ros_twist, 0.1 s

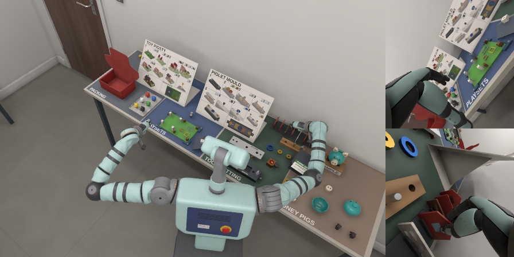R 663 -455 60, 41 -9 -91, 44 89 11, 1, tips 13 32 105, 18 45 106, 3 46 106. L 461 401 169, 40 15 -91, -85 44 -30, 81, tips 13 10 103, 18 -89 104, 3 -90 105. Base. Camera -442 64 1420, 60 5 -80, 11 -99 2

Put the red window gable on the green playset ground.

right_twist: {linear: {x: 0.002, y: 0.002, z: 0.006}, angular: {x: 0.00, y: 0.00, z: 0.00}}
right_gripper: {position: 0.000}
right_thumb: {thumb_x: 0.005, thumb_y: 0.020, thumb_z: -0.013}
right_index: {index_x: 0.000, index_y: -0.013, index_z: -0.005}
right_middle: {middle_x: 0.000, middle_y: 0.000, middle_z: 0.000}
left_twist: {linear: {x: 0.000, y: 0.000, z: 0.000}, angular: {x: 0.00, y: 0.00, z: 0.00}}
left_gripper: {position: 0.081}
left_thumb: {thumb_x: 0.000, thumb_y: 0.000, thumb_z: 0.000}
left_index: {index_x: 0.000, index_y: 0.000, index_z: 0.000}
left_middle: {middle_x: 0.000, middle_y: 0.000, middle_z: 0.000}
cmd_vel: {linear: {x: 0.000, y: 0.000}, angular: {z: 0.00}}
